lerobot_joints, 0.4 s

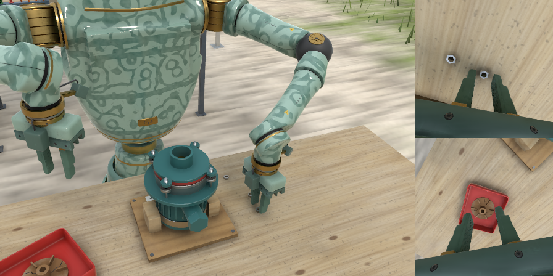R joints 117 53 -103 110 -113 108 -121, 458 -253 240, -1 0 -100, 61 79 -1, 36. L joints 92 36 -109 92 105 -79 -1, 502 191 26, 1 0 -100, 99 13 1, 26. Torso joints 309. Base. Camera 1072 -221 720, -74 34 -58, 39 92 4
{"right_j1.pos": 117.4, "right_j2.pos": 53.1, "right_j3.pos": -103.0, "right_j4.pos": 110.2, "right_j5.pos": -112.8, "right_j6.pos": 107.8, "right_j7.pos": -120.9, "right_grip.pos": 33, "left_j1.pos": 91.6, "left_j2.pos": 36.0, "left_j3.pos": -109.0, "left_j4.pos": 92.4, "left_j5.pos": 105.2, "left_j6.pos": -79.3, "left_j7.pos": -1.3, "left_grip.pos": 23, "t1.pos": 309.1, "forward.pos": 0.0, "left.pos": 0.0, "turn_left.pos": 0.0}

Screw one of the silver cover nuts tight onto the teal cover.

{"right_j1.pos": 117.4, "right_j2.pos": 53.0, "right_j3.pos": -103.0, "right_j4.pos": 110.0, "right_j5.pos": -112.8, "right_j6.pos": 107.8, "right_j7.pos": -121.0, "right_grip.pos": 33, "left_j1.pos": 89.6, "left_j2.pos": 35.2, "left_j3.pos": -109.0, "left_j4.pos": 90.7, "left_j5.pos": 103.4, "left_j6.pos": -77.8, "left_j7.pos": -2.3, "left_grip.pos": 23, "t1.pos": 309.1, "forward.pos": 0.1, "left.pos": 0.0, "turn_left.pos": 0.0}
